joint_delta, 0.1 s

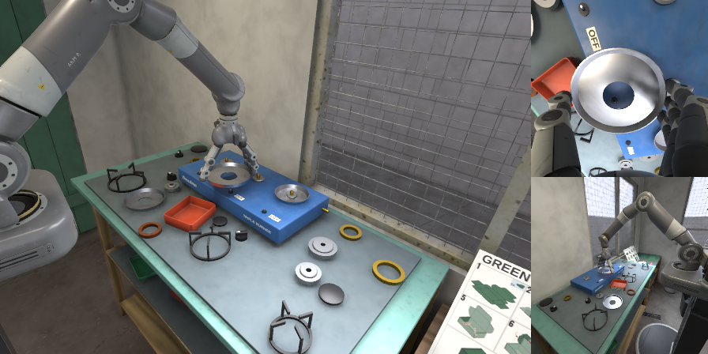R joints -14 41 -4 90 -12 56 5, 655 117 1009, 1 0 -100, 98 -18 1, 152, tips 0 -94 175, 30 82 178, 0 90 178, -30 82 178. Torso joints 867. Base. Camera 125 -688 1515, 57 66 -48, 77 -63 5

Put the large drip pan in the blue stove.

R454547481411501553585493t500516506i500490502m500494502r500491503 B500500500
